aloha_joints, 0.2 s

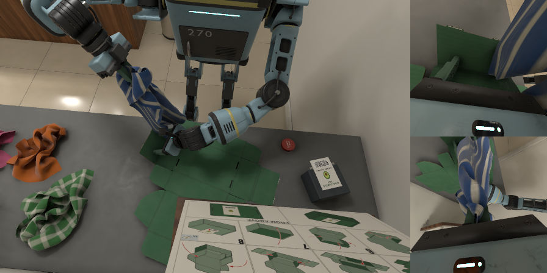R joints 136 61 -95 111 -56 71 -24, 441 -192 360, 14 56 -82, -97 25 1, 5. L joints 84 1 -86 62 104 -53 -58, 473 -163 24, -18 -67 -72, -97 25 1, 84. Torso joints 467. Base. Camera 858 29 896, -44 -2 -90, -10 99 3
[1.472, 0.021, -1.506, 1.083, 1.818, -0.919, -1.013, 0.76, 2.373, 1.059, -1.651, 1.937, -0.973, 1.236, -0.424, 0.05, 0.467, 0.000, 0.000, 0.000]

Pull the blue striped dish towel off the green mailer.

[1.481, 0.016, -1.535, 1.094, 1.775, -0.915, -0.972, 0.76, 2.343, 1.152, -1.657, 2.015, -1.007, 1.210, -0.429, 0.00, 0.466, 0.000, 0.000, 0.000]
